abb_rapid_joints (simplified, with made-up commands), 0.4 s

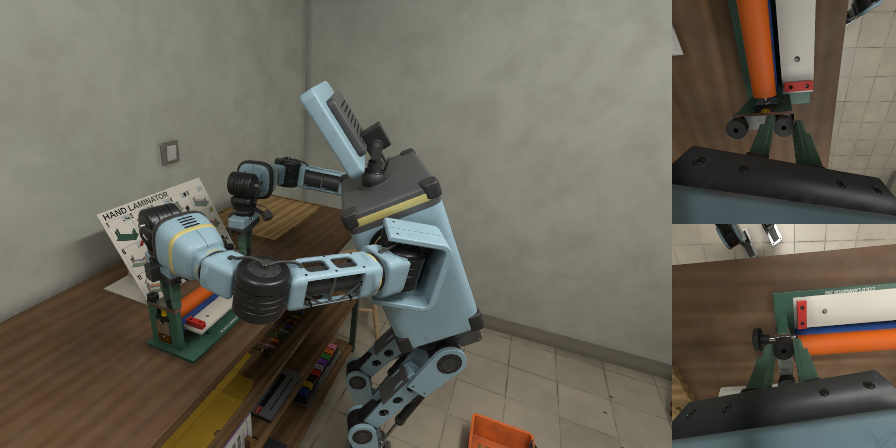R joints 121 16 -83 95 -85 98 -87, 476 -26 158, 1 0 -100, 24 97 0, 26. L joints 123 37 -88 78 94 -97 92, 591 251 159, 0 0 -100, -77 64 0, 26. Torso joints 415. Base. Camera 226 1009 719, -2 -91 -41, -100 0 5
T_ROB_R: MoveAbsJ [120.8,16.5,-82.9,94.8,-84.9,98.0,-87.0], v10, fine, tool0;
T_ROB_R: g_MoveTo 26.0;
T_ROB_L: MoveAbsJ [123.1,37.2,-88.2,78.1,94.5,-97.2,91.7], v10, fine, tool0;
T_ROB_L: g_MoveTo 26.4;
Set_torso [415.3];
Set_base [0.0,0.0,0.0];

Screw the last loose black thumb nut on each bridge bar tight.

T_ROB_R: MoveAbsJ [121.7,16.6,-84.3,94.3,-83.7,96.8,-37.1], v20, fine, tool0;
T_ROB_R: g_MoveTo 0.0;
T_ROB_L: MoveAbsJ [122.6,37.2,-87.5,78.0,94.1,-97.5,44.9], v10, fine, tool0;
T_ROB_L: g_MoveTo 0.0;
